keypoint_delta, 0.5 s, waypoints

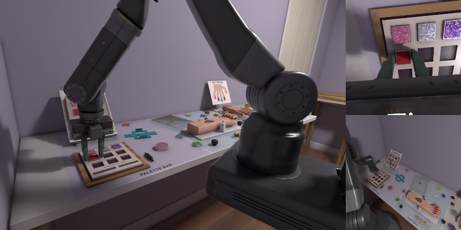R -238 291 531, -5 100 7, 81 0 59, 34. Base. Camera 318, 1 27 96, 100 -5 0

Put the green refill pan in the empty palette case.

R539456519502501486493501509 B500500500
